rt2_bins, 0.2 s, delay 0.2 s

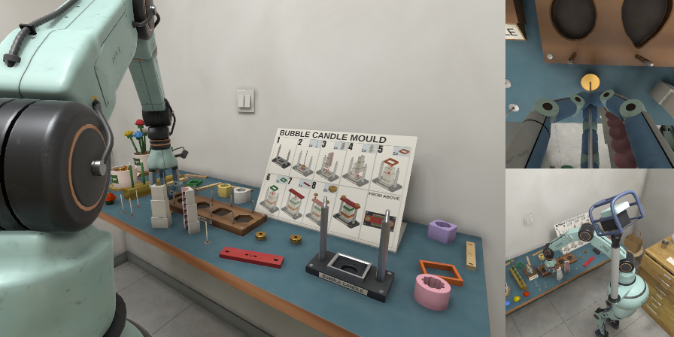R 473 314 873, 0 0 -100, -64 -77 0, 0, tips 0 -6 146, 7 4 147, -7 5 147. Base. Camera -156 -291 1174, 87 41 -26, 42 -91 -2

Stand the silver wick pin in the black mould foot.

0 128 127 141 128 128 128 255 128 128 128 128 128 128 128 128 128 128 128 128
